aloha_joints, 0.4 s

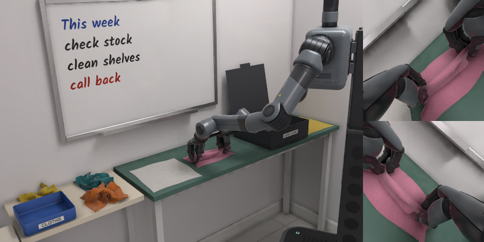R joints 25 -1 -64 65 -17 -74 94, 508 74 19, 2 1 -100, 94 -33 1, 0, tips 23 36 124, 24 53 122, 6 50 120, -13 53 120. L joints 17 36 -35 81 50 -40 -16, 587 219 22, 3 -1 -100, -79 61 -3, 0, tips 18 -48 118, 25 -61 125, 6 -59 124, -13 -54 121. Torso joints 759. Base. Camera -99 1710 740, 44 -85 -30, -89 -44 -5
[0.305, 0.628, -0.611, 1.412, 0.876, -0.699, -0.285, 0.00, 0.018, -0.048, 0.118, 0.025, -0.061, 0.125, 0.006, -0.059, 0.124, -0.013, -0.054, 0.121, 0.430, -0.017, -1.116, 1.127, -0.300, -1.299, 1.642, 0.00, 0.023, 0.036, 0.124, 0.024, 0.053, 0.122, 0.006, 0.050, 0.120, -0.013, 0.053, 0.120, 0.759, 0.000, 0.000, 0.000]

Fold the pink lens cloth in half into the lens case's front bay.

[0.304, 0.628, -0.612, 1.409, 0.877, -0.699, -0.286, 0.50, 0.016, -0.003, 0.125, 0.028, -0.092, 0.127, 0.006, -0.093, 0.128, -0.017, -0.099, 0.124, 0.431, -0.019, -1.117, 1.119, -0.300, -1.297, 1.644, 0.42, 0.013, 0.015, 0.122, 0.027, 0.082, 0.124, 0.006, 0.078, 0.125, -0.015, 0.074, 0.121, 0.758, 0.000, 0.000, 0.000]
